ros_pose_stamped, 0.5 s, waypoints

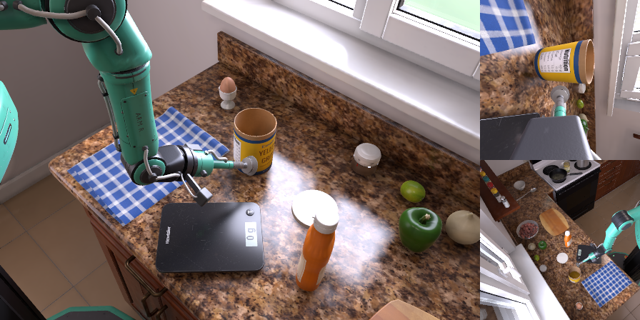R 540 264 78, 75 41 -52, 45 25 86, 40. Camera 477 -347 769, 4 67 -74, 100 -4 2
pose: {position: {x: 0.5402, y: 0.2635, z: 0.0779}, orientation: {x: 0.444, y: 0.750, z: 0.423, w: 0.249}}
gripper: {position: 0.0400}

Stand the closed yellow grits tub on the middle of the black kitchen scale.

pose: {position: {x: 0.6255, y: 0.2171, z: 0.0691}, orientation: {x: 0.553, y: 0.803, z: 0.183, w: 0.127}}
